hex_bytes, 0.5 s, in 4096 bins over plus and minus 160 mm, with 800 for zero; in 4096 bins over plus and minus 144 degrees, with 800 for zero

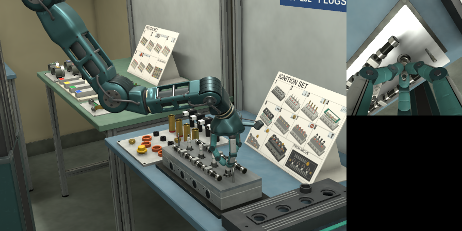R 126 604 1312, -1 100 -1, -72 -1 -69, 4, tips 0 -10 152, 9 5 151, -9 5 152. Base. Camera 715, -2 33 95, 100 6 0

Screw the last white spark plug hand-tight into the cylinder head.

8007F47F480B7FE9D5FD1800800800800800800800800800800800800
